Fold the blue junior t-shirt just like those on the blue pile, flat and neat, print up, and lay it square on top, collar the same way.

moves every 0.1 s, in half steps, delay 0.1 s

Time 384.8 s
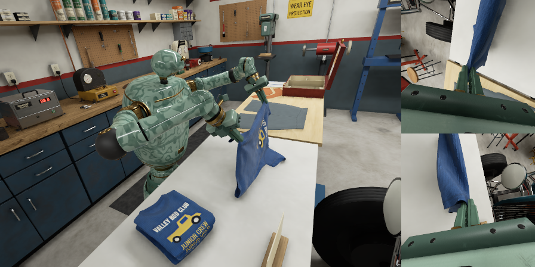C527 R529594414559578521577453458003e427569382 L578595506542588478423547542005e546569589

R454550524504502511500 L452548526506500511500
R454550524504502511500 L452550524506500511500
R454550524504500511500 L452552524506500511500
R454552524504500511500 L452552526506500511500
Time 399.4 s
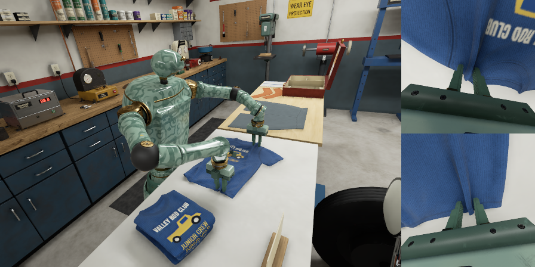C527 R510658422501600500581500442024e448584387 L570659510500600500418500557022e547597581

hold
R496506501500500500497 L498504500500500500497
hold
hold
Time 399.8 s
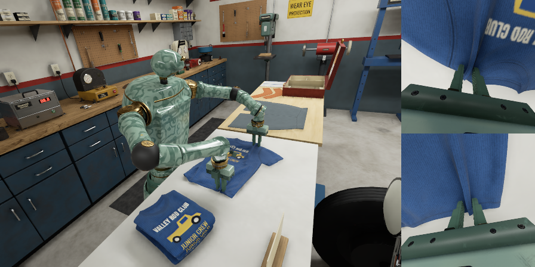C527 R510658422500600499581499442019e448583387 L570659510500600500418500557019e547597581

R496504503500500502497 L498504500500500500497
hold
R498506500
hold
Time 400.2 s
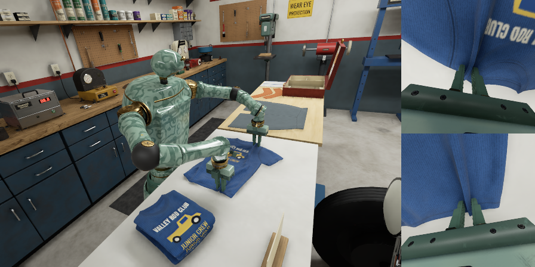C527 R510658422500600499581500442016e448583387 L570659510500600500418499557016e547597581

hold
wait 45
R498506500500500500496 L496504503500500498496
hold
hold
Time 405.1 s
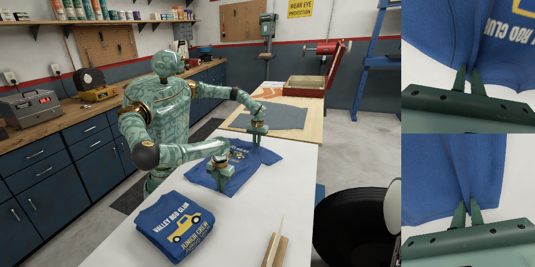C527 R510658422500600499582500442012e448583387 L570659510500600500418500557012e547597581

hold
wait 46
R496504501500500500497 L498504500500500500497
hold
R498506500 L498504500500498500497
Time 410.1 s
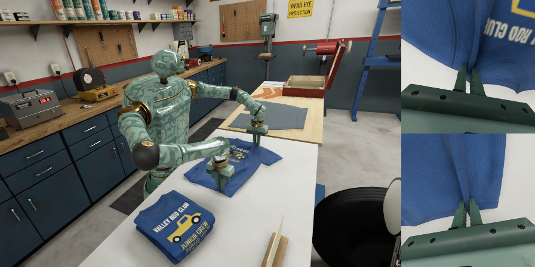C527 R510658422500600499582500442009e448583387 L570659510500600500418500557009e547597581

hold
R498506502500500500497 L498504502500500500500
R498504502
R498502500500500500503 L498502502
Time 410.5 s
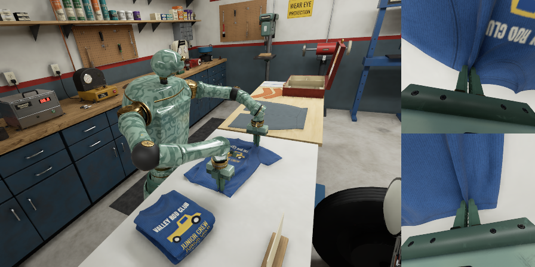C527 R510658422500600499581500442004e448583387 L570659510500600500418500557005e547597581

R498502500500500500495
hold
R496504503
hold
